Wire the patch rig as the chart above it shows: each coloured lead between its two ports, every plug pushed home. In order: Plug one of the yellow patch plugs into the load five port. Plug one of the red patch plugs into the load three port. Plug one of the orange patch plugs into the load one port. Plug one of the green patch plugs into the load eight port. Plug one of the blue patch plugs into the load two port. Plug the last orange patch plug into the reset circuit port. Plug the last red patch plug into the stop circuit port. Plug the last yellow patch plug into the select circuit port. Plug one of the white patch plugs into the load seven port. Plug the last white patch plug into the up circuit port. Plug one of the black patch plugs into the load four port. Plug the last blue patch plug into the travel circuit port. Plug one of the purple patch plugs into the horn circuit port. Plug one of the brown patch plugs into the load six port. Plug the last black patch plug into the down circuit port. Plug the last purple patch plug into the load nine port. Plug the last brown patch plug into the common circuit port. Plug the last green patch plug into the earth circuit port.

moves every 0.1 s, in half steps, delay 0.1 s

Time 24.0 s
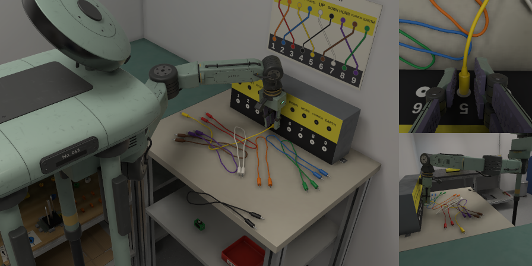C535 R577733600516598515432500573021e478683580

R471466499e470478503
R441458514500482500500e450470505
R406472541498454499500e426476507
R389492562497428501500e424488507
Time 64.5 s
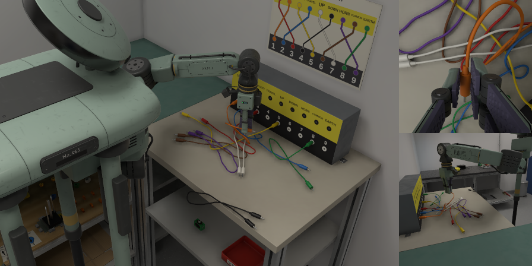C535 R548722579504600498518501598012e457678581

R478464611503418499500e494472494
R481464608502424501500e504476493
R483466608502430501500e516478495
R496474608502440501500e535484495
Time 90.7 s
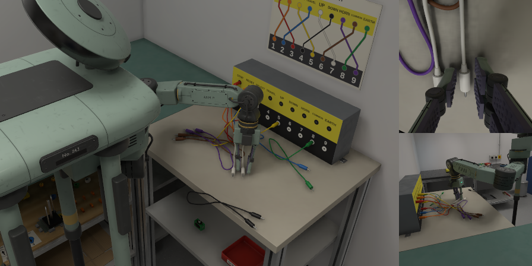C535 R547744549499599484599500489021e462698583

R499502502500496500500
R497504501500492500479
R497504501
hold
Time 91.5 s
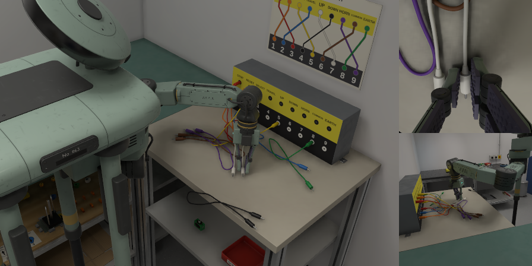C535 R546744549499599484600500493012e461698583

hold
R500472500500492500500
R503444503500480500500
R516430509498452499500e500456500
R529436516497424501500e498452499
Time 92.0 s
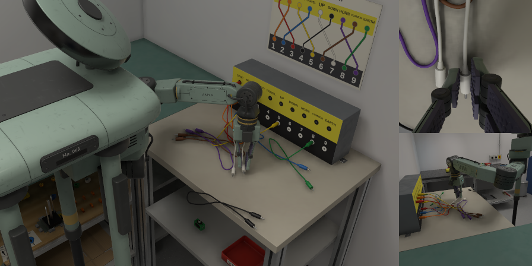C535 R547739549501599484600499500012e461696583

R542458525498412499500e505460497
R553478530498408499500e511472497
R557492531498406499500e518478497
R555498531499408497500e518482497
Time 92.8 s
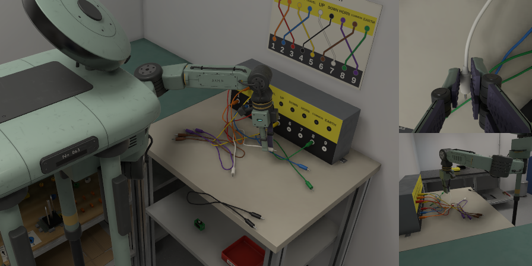C535 R568729561519598495522500597012e469681581

R558500536501406496500e549470487
R559504538501408496500
R564506542503412497500
R567512547503420499500
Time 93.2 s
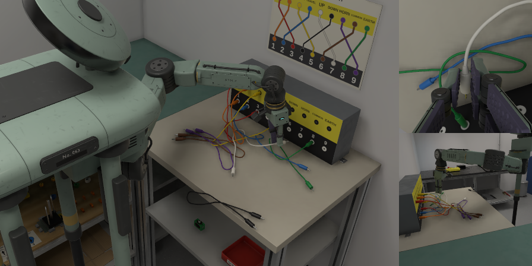C535 R580729569519598508457501590012e481676578

R561516545501448498500e564500479
R542518537
R522510522
hold
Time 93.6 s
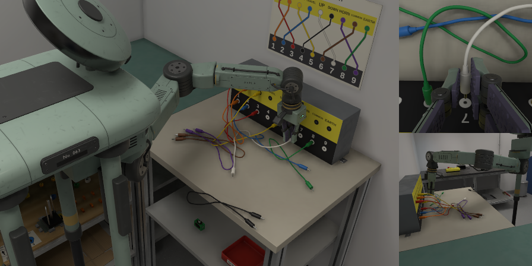C535 R590732576516598514432501573012e491677575

R502500501502500501500
hold
hold
R503504503
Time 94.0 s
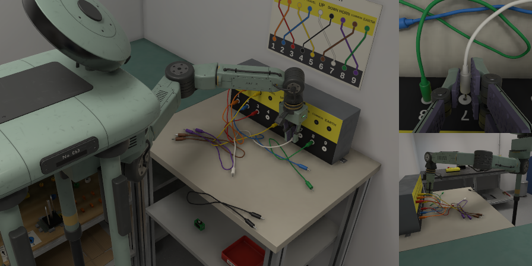C535 R591732578516598515431500573012e492677574

R506506508
R508508509
R508508507
R508504507
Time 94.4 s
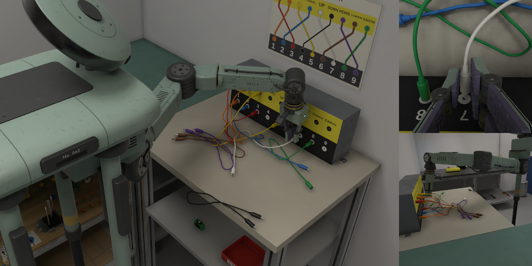C535 R593733579516598515432500573012e493679574

R508500509
R511502512
R512502515
R512502515
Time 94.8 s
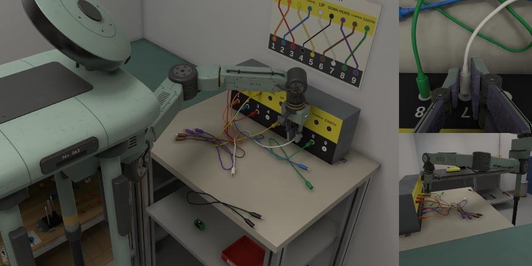C535 R594733580516598515432500573012e494679573

R514502515501500498500
hold
hold
R503502505
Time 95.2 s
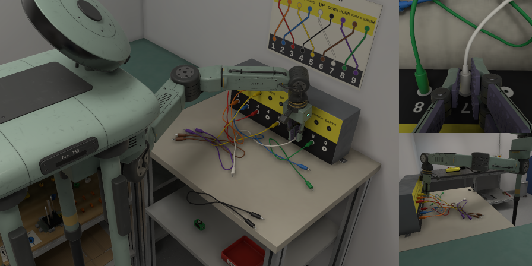C535 R595733581515598514432500573012e496680573

R497502501
R498502499
hold
hold
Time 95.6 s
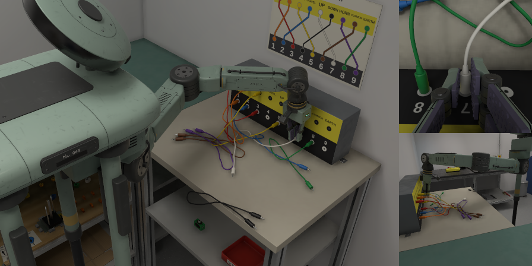C535 R595734581516598514432500573012e495680573

R497502501500500500515
R497502501500500500509
R500500500
hold
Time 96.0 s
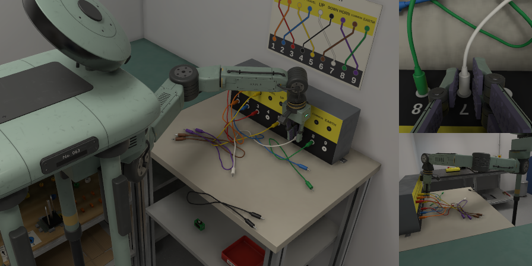C535 R595734581516598514432500573020e495680573

R494488494
R478468484e480474504
R455460470500518500500e453474514
R432472457499550502500e427486524
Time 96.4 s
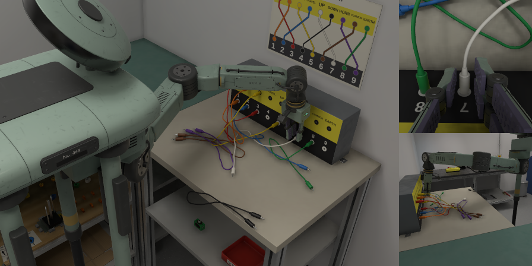C535 R593731580516598515432500573021e493678574

R423488453499578502500e415504529
R427498455497590503500e422518525
R433500459497592503500e432524520
R439500463499592504500e447524514
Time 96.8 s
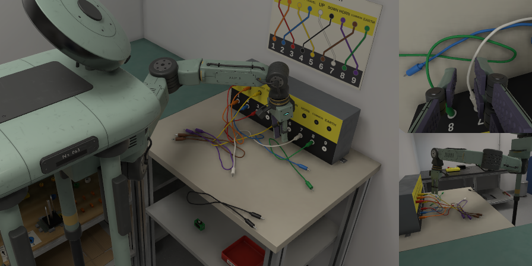C535 R577727570521598504480500598021e474678580

R440500463499594502500e452526512
R442500464499592504500e463528509
R444500467499592504500e470526507
R442500466501594503500e477526505
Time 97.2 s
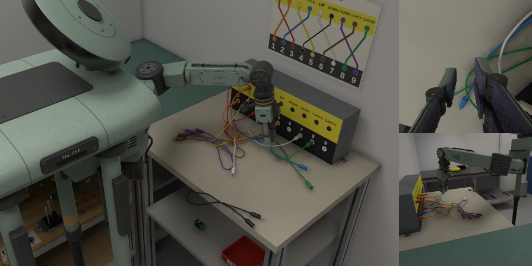C535 R566727563519598493537499593021e467682582

R442500466501592503500e480522504
R440500465501592503500e482518503
R436500464499592502500e480516502
R433502461499590502500e476520503
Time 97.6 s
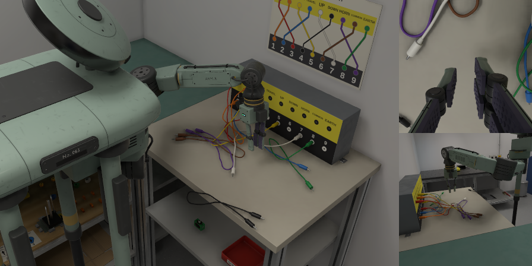C535 R552727556508598485590499543021e460687583

R435506462501582503500e477504501
R440510465501568503500e471486499
R459510478501544503500e477486499
R480506489499520502500e492496499
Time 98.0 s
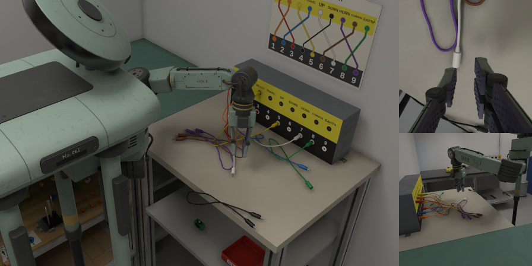C535 R540728549500599484600499494021e456687583

Re500498500
hold
R500500500500500500500
R500514494505498497500
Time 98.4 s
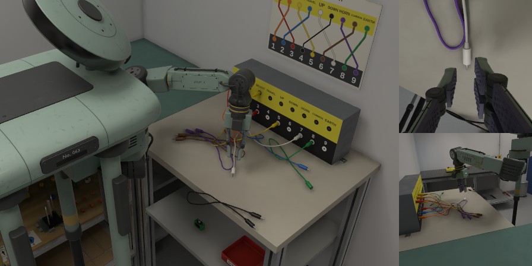C535 R538728548497599484599500485021e455687583

R501540485514496496500
R502560482520494498500
R501562485515494499500e508508501
R501552492509496499500e499508502
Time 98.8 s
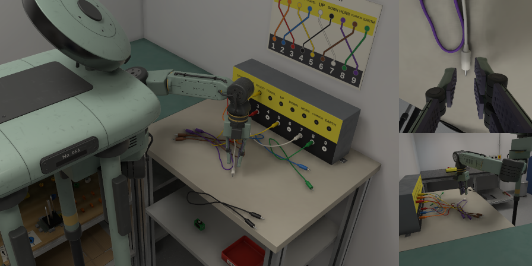C535 R538736545499600492599500487021e455688583

R499538497
R501524498
R500512500
R501504509
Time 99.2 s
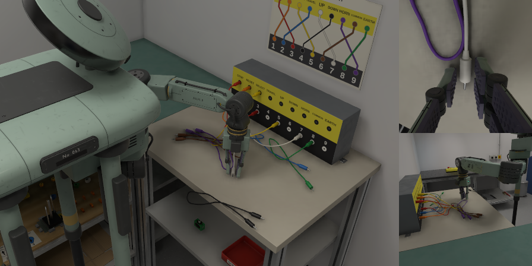C535 R538744544500600496599500489021e456690583

R503502524
R501502528
R501502517
R501504504502500501479
